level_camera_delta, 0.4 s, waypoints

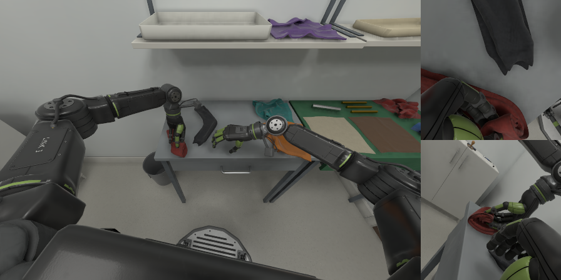R 54 474 353, -37 93 7, -91 -37 16, 62, tips 15 8 124, 21 85 126, 4 85 125, -13 86 121, -28 88 109. L -144 498 386, -10 64 -76, -8 -77 -64, 6, tips 15 -38 123, 21 -59 124, 4 -59 125, -13 -55 122, -28 -57 109. Base. Head 10 50. Camera 1304, 0 77 64, 100 0 0

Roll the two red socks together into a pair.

R500500500500500500501t500500500i500500500m500500500r500500500l500500500 L500501502501498500494t501493498i500505499m500503499r500500500l500501500 B500500500
